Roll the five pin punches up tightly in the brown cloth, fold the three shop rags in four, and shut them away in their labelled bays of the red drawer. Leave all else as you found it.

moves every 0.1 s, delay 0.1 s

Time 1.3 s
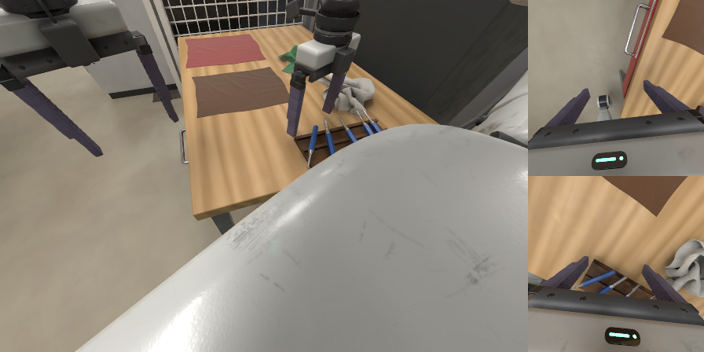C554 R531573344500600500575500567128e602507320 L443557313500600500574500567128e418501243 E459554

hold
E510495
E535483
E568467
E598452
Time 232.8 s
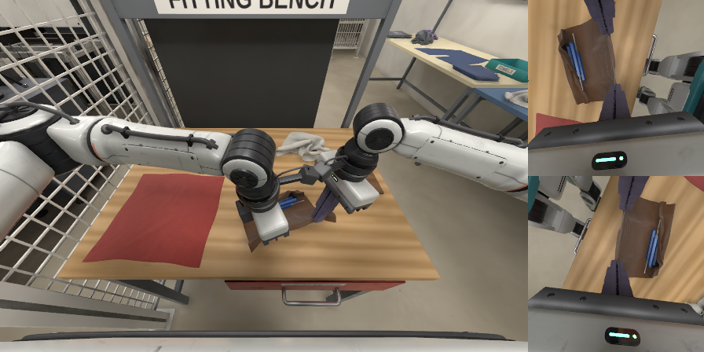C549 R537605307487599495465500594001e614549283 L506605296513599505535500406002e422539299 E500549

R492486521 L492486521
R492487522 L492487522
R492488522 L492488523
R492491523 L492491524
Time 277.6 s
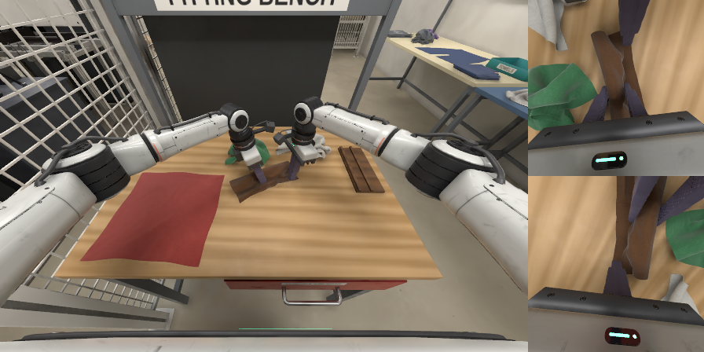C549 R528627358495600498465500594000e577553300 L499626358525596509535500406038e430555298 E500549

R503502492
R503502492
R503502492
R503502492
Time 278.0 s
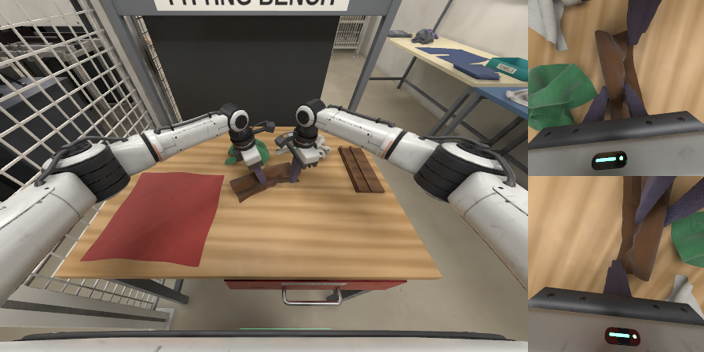C549 R529627354495600499465499594000e581554299 L499626358525596509535500406038e430555298 E500549

R502502492
R503502492
R503498493
R502493496499500501500
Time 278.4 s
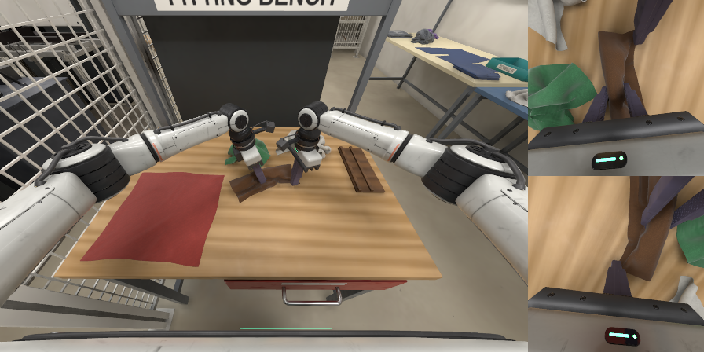C549 R530627351495600499465499594000e584555298 L499626358525596509535500406038e430555298 E500549

R500487499499500502500
R500485499499500502500
R500489499
R500495500499500501500
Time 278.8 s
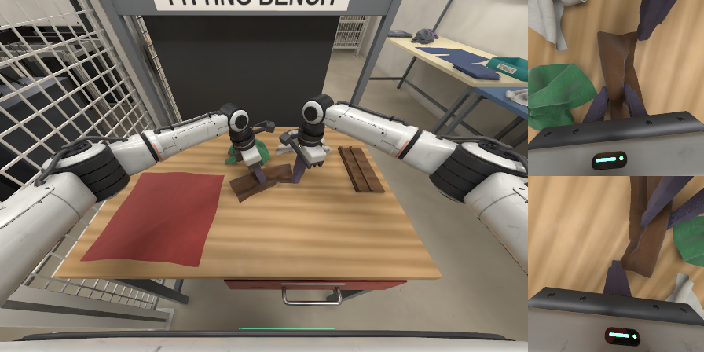C549 R530621350492600498465499594000e587553298 L499626358525596509535500406038e430555298 E500549

hold
hold
R500501500
hold
hold
R500501500
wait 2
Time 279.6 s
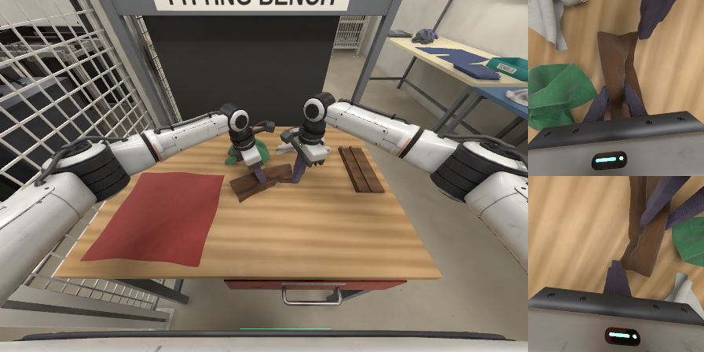C549 R530621350492600497465500594000e587553298 L499626358525596509535500406038e430555298 E500549

hold
L500501500500500500510
hold
L501501500500500501508
hold
L501499499
hold
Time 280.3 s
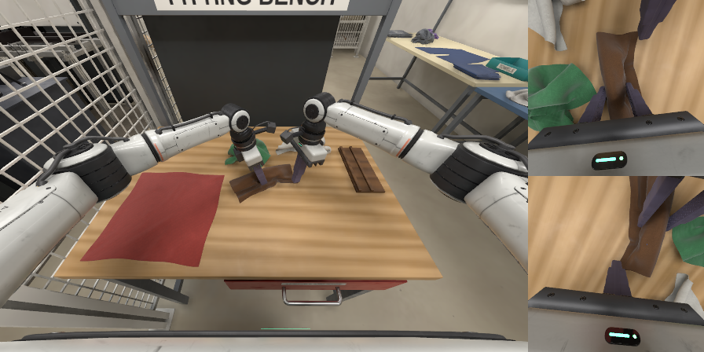C549 R530621350492600497465500594000e587553298 L499626358524597509535500406048e430555298 E500549

hold
hold
L500496500
L499487499
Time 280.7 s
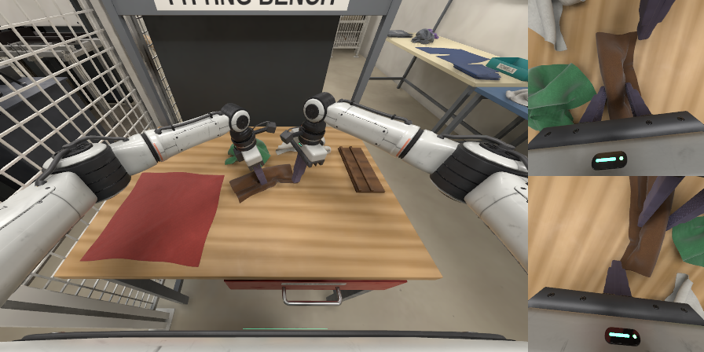C549 R530621350492600497465500594000e587553298 L499625357524597509535500406046e430555298 E500549

L498481497
L499480497
R500501501500500499500 L493486491499500502486
R500502502501500498500 L484495480497500505500
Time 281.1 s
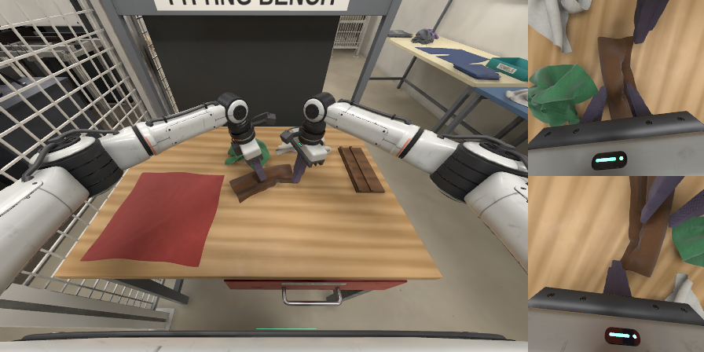C549 R530621350492600497465500594000e587553298 L498618356524597509535501406046e428552298 E500549

R499501502501500497500 L476502472496500507473e480495496
R498501503501500497500 L474504470497500508500e480494496
R499502503501500497500 L475504470497500509488
R499502503501501497500 L475504470496500509500
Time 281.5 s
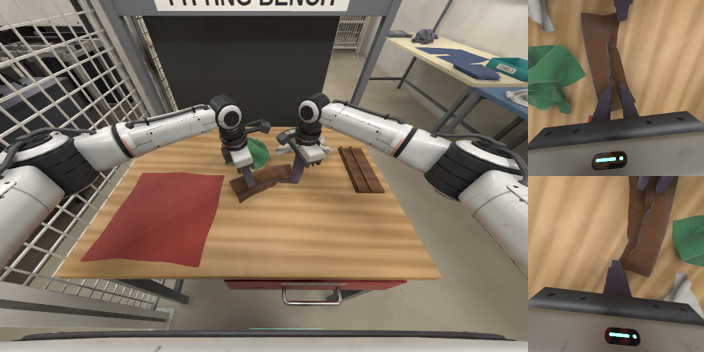C549 R530622352496600498465500594000e584553298 L488618344513599505535501406009e420550297 E500549

R499503503502500498500 L480505477497500508500
R499505502502500499500 L490508489500500506500
R500506501502500500500 L499510498502500504494
R500506500502500500500 L501511500503500504500
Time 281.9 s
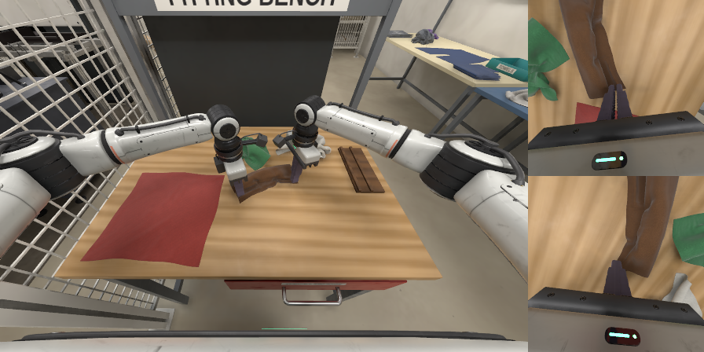C549 R529624352498600500465499594000e583553299 L482621336503600504535503406000e415550295 E500549

R500507500502500500500 L500510500503500504500
R500507501502500500500 L500510500503500503500
R500505502502500500500 L500508500503500502500
R499502503 L500504500
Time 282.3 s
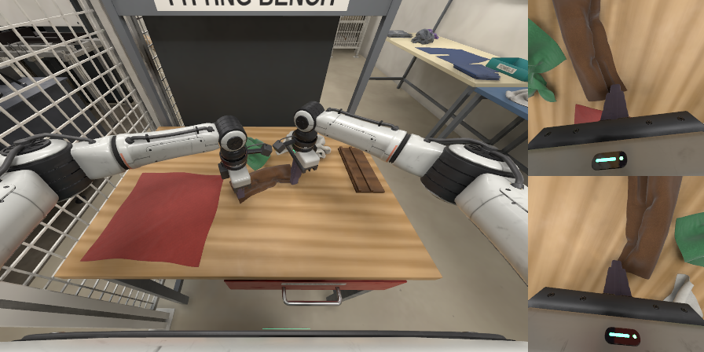C549 R529627353499600504465496594000e584554298 L482626336497600509535509407000e417551296 E500549

R498500505 L500501500500500501500
R497500505 L500501500
R498500505
R498500505
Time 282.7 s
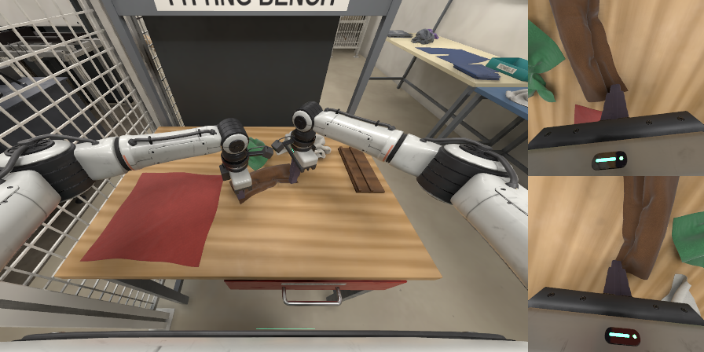C549 R528627355498600504465496594000e582554299 L482626336496599509535510407000e418552296 E500549

R498500504 L500501501
R499501502502500501500e504497500
R500501501504500501500 L500502500
R501502500504500501500
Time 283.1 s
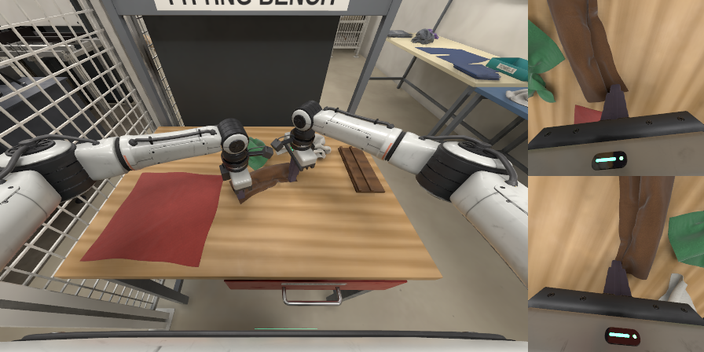C549 R528627356498600506465493594000e582553299 L482626336496600509535510407000e418552296 E500549

L500501500
hold
R500502499500500500510 L500501501500500500510
R501502499499500500508 L500501501499500499507
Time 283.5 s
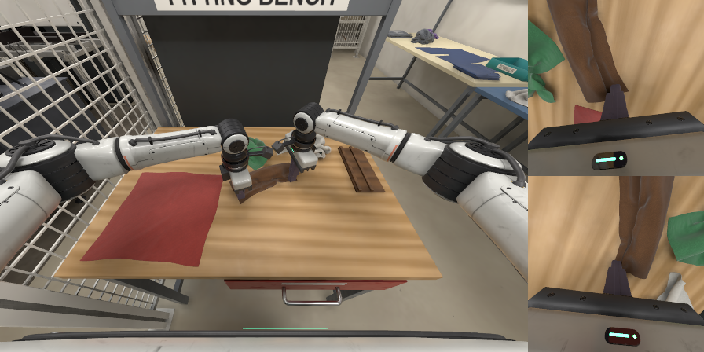C549 R528627356497600509465490593000e584553298 L482627337496599509535510407000e418552296 E500549

R501502499499500500512 L500501501499500499509
R501502499499500500500 L499501502499500500500
R501503498498500500515 L499501502499500500513
hold
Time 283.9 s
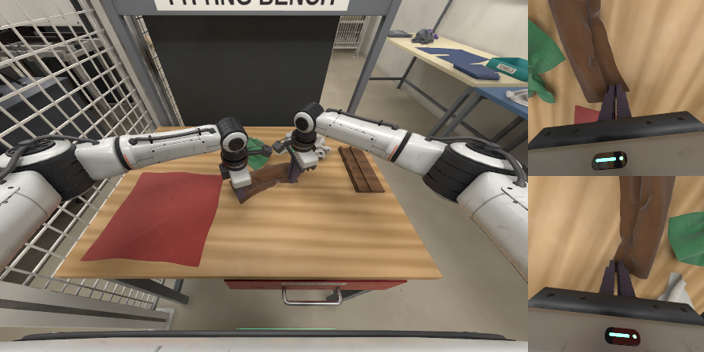C549 R528627356497600508465491593017e584553299 L482627337497600508535508407004e418552296 E500549

R500503498498500499507 L499502502499500500512
R500503497
R501503497498500499506 L500502501499500500505
L499502502499500499500
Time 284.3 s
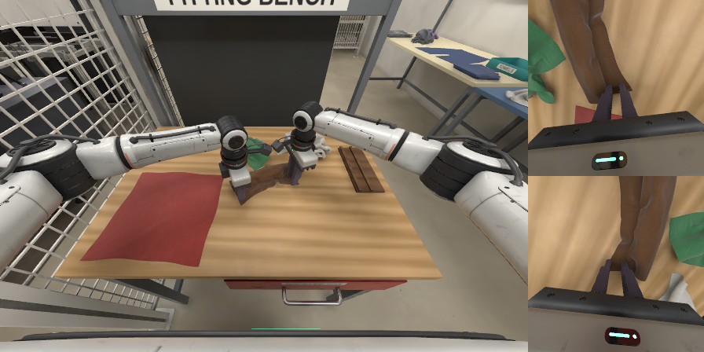C549 R528627355498600506465493593030e583553299 L481626338497600507535507407022e418552296 E500549

R501503499499500500507 L499502502499500499505
R501503498499500500500 L499502502499500500500
R501503498498500499506 L500502501499500500504
R501503498 L499502502499500500500
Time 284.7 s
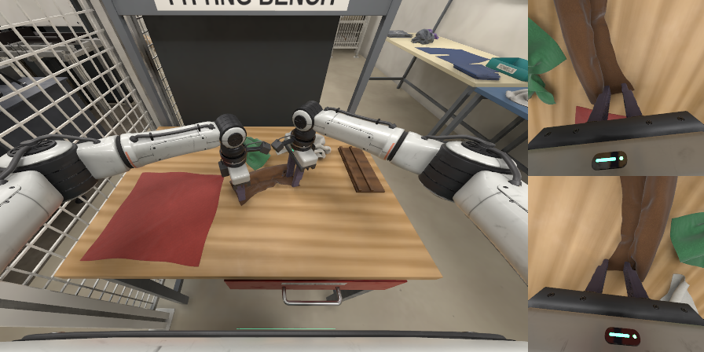C549 R528627355498600505465495594042e582553299 L481626338498600505535505406031e418552296 E500549

R501503498
R501503498499500500500
R501500499 L500499500500500500497
R501495499 L500494500500500500496
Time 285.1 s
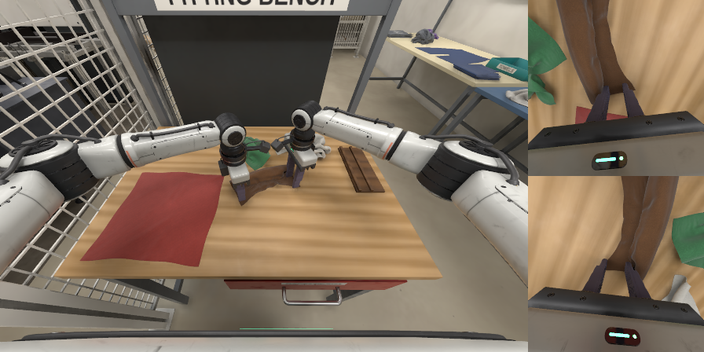C549 R528627354499600503465497594042e582553299 L481627338499600504535504406031e419552296 E500549

R501490500500500500497 L500490500501500500509
R500488500 L500488500
R500488499 L500488500
R500489499 L500488500
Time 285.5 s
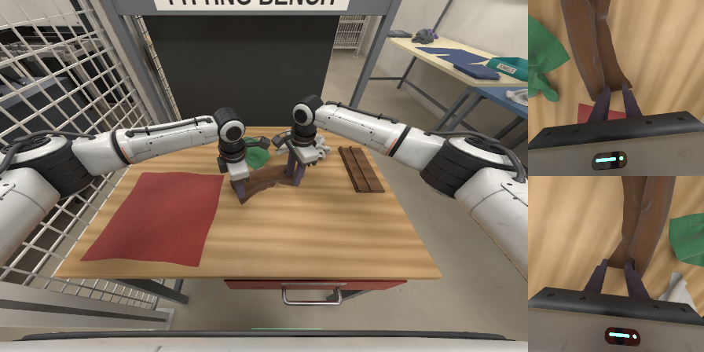C549 R528623354499600503465497594040e582552299 L481622338499600504535505406030e418551296 E500549

R500491500 L500491500e499491501
Le500494501
hold
hold
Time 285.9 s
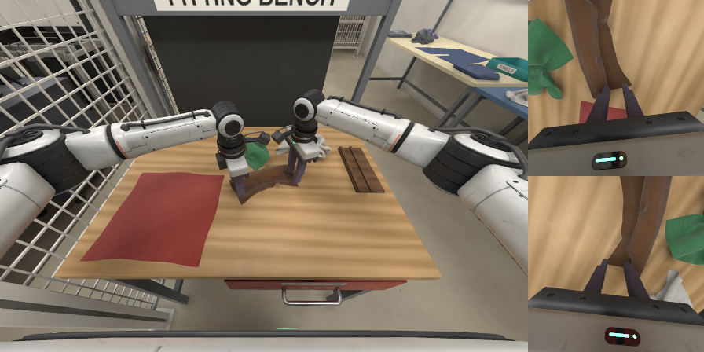C549 R528620354499600503465497594040e583550299 L481619338499600504535505406030e418548297 E500549

hold
hold
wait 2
R495496503498500503492 L505496505499500497492
R490492506496500505482 L511492511499500494486
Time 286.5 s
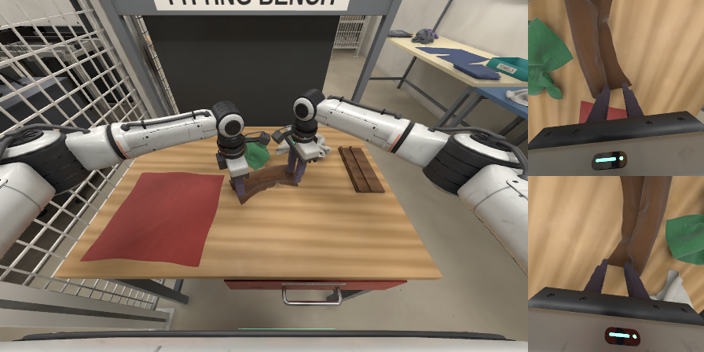C549 R528620354498600503465497594040e583550299 L481619338499600504535504406030e418548297 E500549

R488490507496500505500 L513490514500500493500
R487491507496500506491 L512491514500500493493
R484495507497500506500 L515495516501500493500
R482500508498500506495 L519500520502500493497
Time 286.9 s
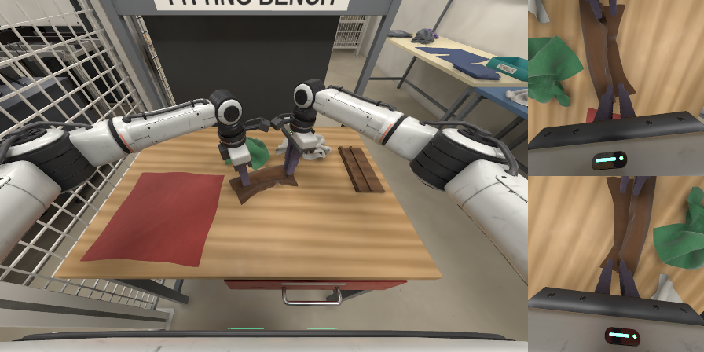C549 R523615357490599496465500594016e577549301 L487615345510599503535500406013e420548297 E500549

R480502508498500507500 L521502521503500493500
R480502508498500507497 L521501521503500493500
R479501508498500506500 L520501521503500494500
R481501508498500505500 L519501520503500494500
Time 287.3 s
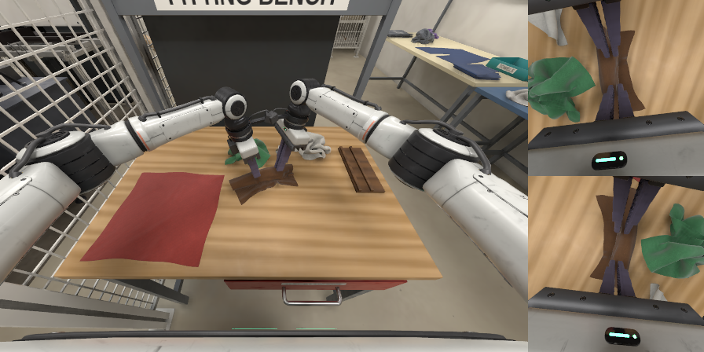C549 R514616360480598492465500594006e568550302 L496616354520598507535499406010e426550299 E500549

R489503505499500503500 L512503513
R496505502 L504505505501500499503
R500506501 L500506501501500500503
R500507501 L499506501500500500503
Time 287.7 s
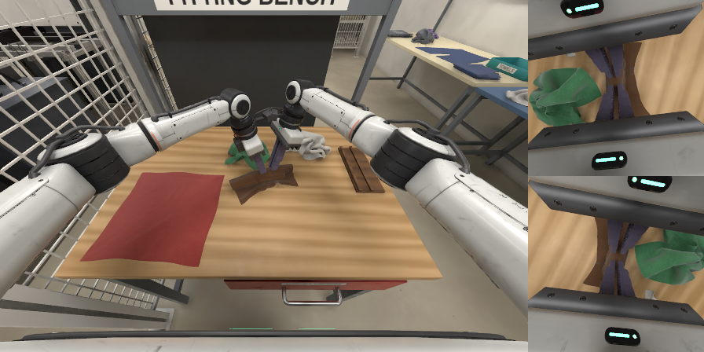C549 R509618362476597490465501594006e560549302 L500617359524597509534500406010e431551299 E500549

R499507501 L499506501500499500503
R499506501 L500506500500500500495
L500504500
R501501500500501500497 L500501500500500500495
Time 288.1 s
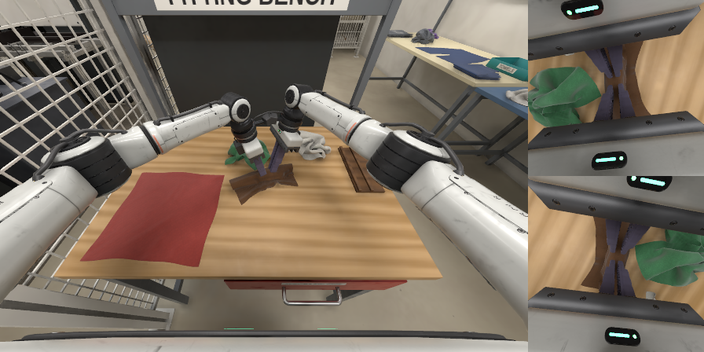C549 R509620362476597491465500594006e559550302 L500620359524597509534500406013e431552299 E500549

hold
hold
hold
hold
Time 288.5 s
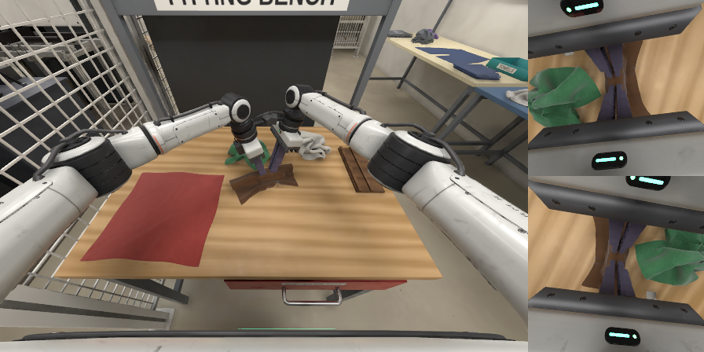C549 R509620362476597491466500594001e559551302 L500620359524597509535500406005e431553299 E500549

R500501500500500500508
hold
hold
hold
hold
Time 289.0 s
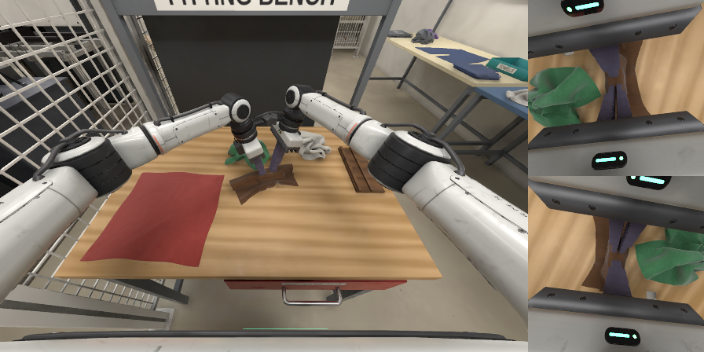C549 R509620362476597491466500594005e560551302 L500620359524597509535500406006e431553299 E500549

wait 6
R500502500 L500502501
R500503500 L500503501
L500503500
R500503500
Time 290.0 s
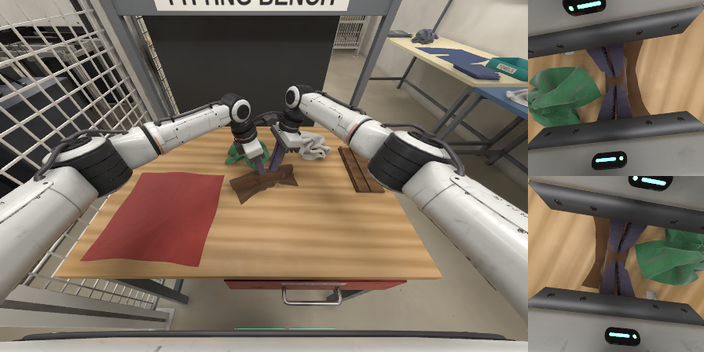C549 R510620363476597491466500594006e559551302 L500620359524597509535500406006e432553299 E500549

R500503498 L501503497
R501503495 L502503495
R503503494 L502503494
R503503493 L503502493
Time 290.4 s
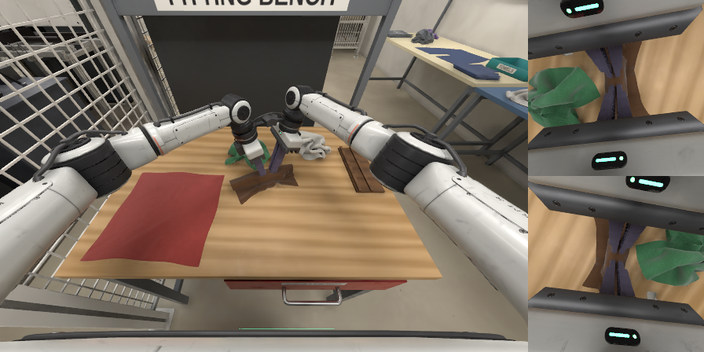C549 R510620362476597491466500594006e561551302 L500620358524597509535500406006e431553299 E500549

R503503493 L502503493
R503503493 L502503493
R502501494 L502501494
R502500494e510499499 L502500494
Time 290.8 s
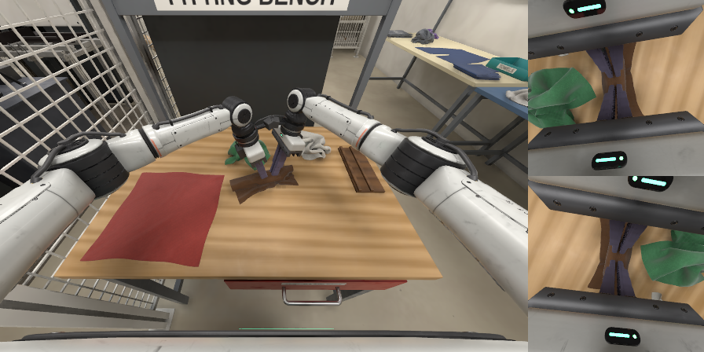C549 R511621359476597491466500594006e567553301 L501621355524597509535500406006e430554299 E500549

R502500494 L502500494
R502500495 L502500494
R501500496
L500500499
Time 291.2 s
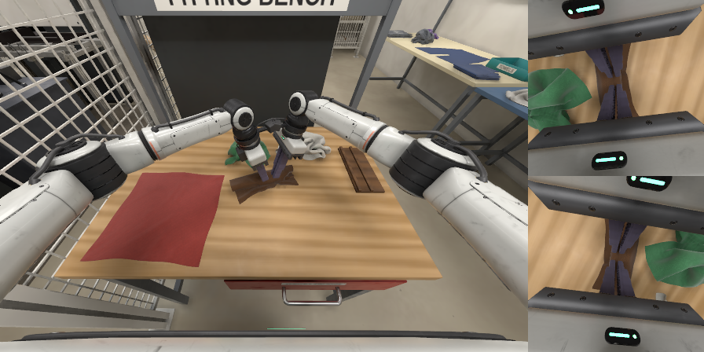C549 R512621356476597491466500594006e571554301 L502621353524597509535500406005e429554298 E500549

R500500500
hold
hold
hold
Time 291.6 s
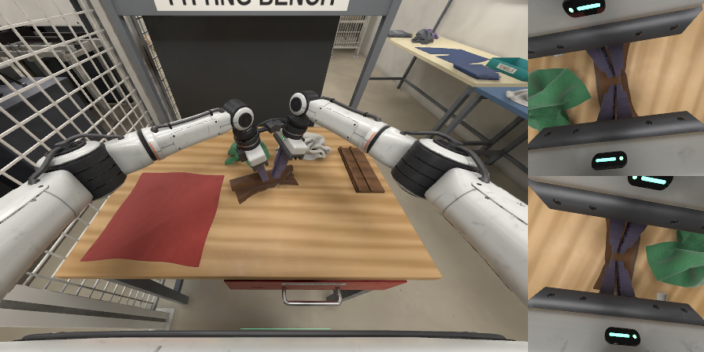C549 R512621356476597491466500594006e571554301 L502621352524597509535500406005e428554298 E500549

hold
R500499501
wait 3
R502497498500500500494 L500497498500500500495
R504495496 L499495495e494494500
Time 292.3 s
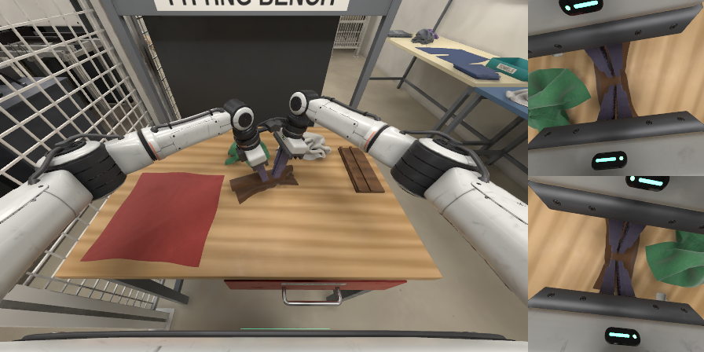C549 R512621356476597491466500594006e571553301 L502621352524597509535500406005e428554298 E500549

R505498493 L500498491
R505502490 L501502489
R506505489 L502505488
R505505490 L502505488
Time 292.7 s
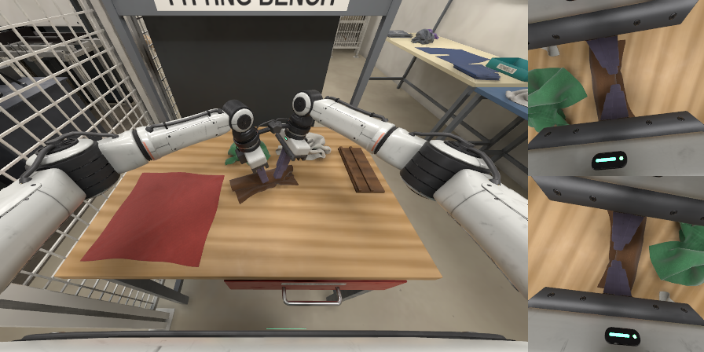C549 R514620353476597491466500594000e576554300 L502620349524597509535500406000e426553298 E500549

R503507494 L501507492
R501509498 L500509498
R500510499 L500510500
R500510500 L500510500
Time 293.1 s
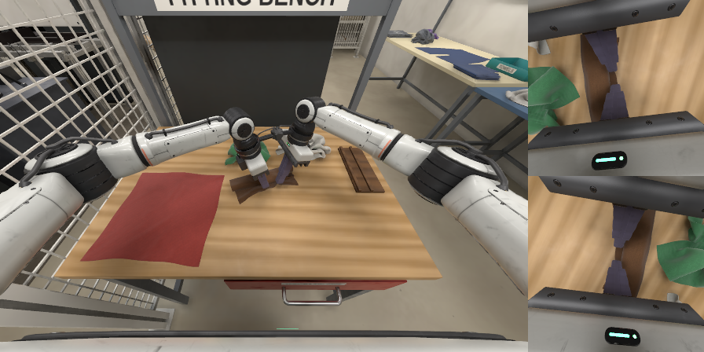C549 R515623350476597491466500594000e579556299 L503623346524597509535500406000e425555297 E500549

R500507500 L500507500
R500503500
R500501500 L500501500
R500502500 L500502500
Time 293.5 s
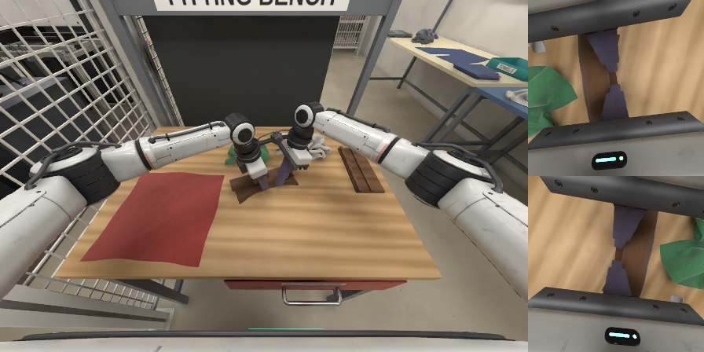C549 R515626350476597491466500594000e579558298 L503626346524597509535500406000e425556297 E500549

hold
R500501499 L501501499
R502501493 L503501493
R505501486 L505501486
R507501483 L506501483
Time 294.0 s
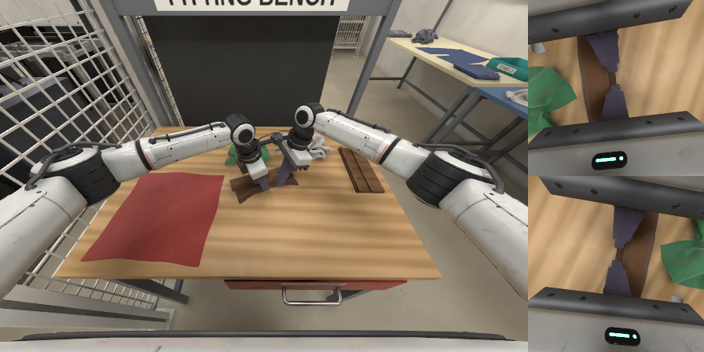C549 R516626349476597491465500594000e580558298 L503626345524597509535500406000e425557297 E500549

R507501483 L506501483
R506501483e517500494 L506501483
R506501482 L506501483
R507501482 L506501483
